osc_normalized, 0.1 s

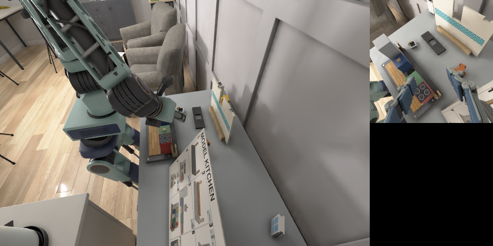R 315 -168 270, 28 53 -80, 89 -46 0, 66. Base. Camera 314 -602 698, 7 68 -73, 99 -16 -5

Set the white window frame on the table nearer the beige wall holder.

[0.086, -0.107, 0.063, -0.011, 0.002, -0.108, 0.04, 0.000, 0.000, 0.000]
